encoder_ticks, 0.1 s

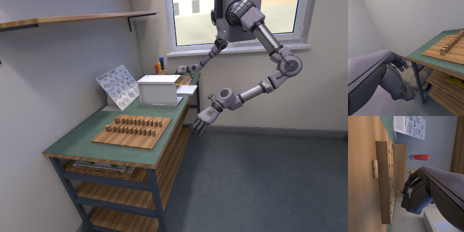R joints -25 45 65 -106 -31 113, 357 -650 868, 35 -79 -50, 92 20 33, 0, tips 16 37 108, 21 52 109, 5 45 64, -12 42 58, -28 39 52. L joints -40 31 104 -39 -26 108, 331 432 878, 42 -13 -90, -71 -66 -24, 65, tips 15 -6 124, 24 -87 125, 5 -87 125, -14 -86 122, -36 -87 109. Torso joints 559. Base. Camera 436 1278 1417, 1 -88 -47, -99 5 -11
1760,2555,2787,839,1700,3336,0,16,37,108,21,52,109,5,45,64,-12,42,58,-28,39,52,1594,2405,3237,1603,1748,3281,65,15,-6,124,24,-87,125,5,-87,125,-14,-86,122,-36,-87,109,559,0,0,2048

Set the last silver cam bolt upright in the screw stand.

1757,2575,2754,766,1685,3426,0,16,40,107,21,48,106,5,45,64,-12,42,58,-27,40,52,1594,2405,3237,1603,1748,3281,65,15,-7,124,24,-87,125,5,-87,125,-14,-87,122,-37,-87,109,559,0,0,2048
